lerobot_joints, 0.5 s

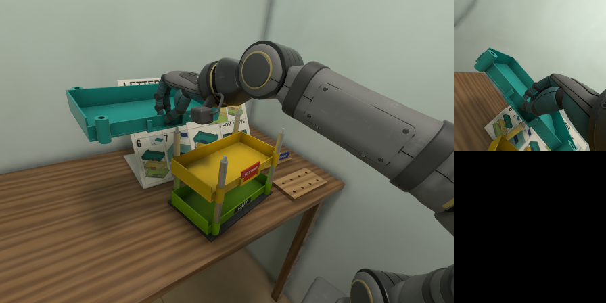R joints 54 -29 51 97 30 35 -9, 501 124 281, 48 2 -88, 88 4 48, 0, tips 14 33 105, 20 46 104, 4 43 103. Torso joints 326. Camera 172 360 450, 52 -68 -51, -75 -66 12
{"j1.pos": 54.0, "j2.pos": -28.5, "j3.pos": 51.0, "j4.pos": 97.5, "j5.pos": 30.4, "j6.pos": 35.4, "j7.pos": -8.8, "grip.pos": 0, "thumb_x.pos": 14.3, "thumb_y.pos": 32.9, "thumb_z.pos": 104.9, "index_x.pos": 20.5, "index_y.pos": 45.6, "index_z.pos": 104.4, "middle_x.pos": 3.7, "middle_y.pos": 43.1, "middle_z.pos": 102.5, "t1.pos": 326.0}

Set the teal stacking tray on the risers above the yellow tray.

{"j1.pos": 28.0, "j2.pos": -33.2, "j3.pos": 10.9, "j4.pos": 114.2, "j5.pos": 42.8, "j6.pos": 41.4, "j7.pos": -41.0, "grip.pos": 0, "thumb_x.pos": 15.6, "thumb_y.pos": 52.7, "thumb_z.pos": 97.3, "index_x.pos": 17.1, "index_y.pos": 33.8, "index_z.pos": 98.7, "middle_x.pos": 4.3, "middle_y.pos": 32.1, "middle_z.pos": 95.0, "t1.pos": 326.0}
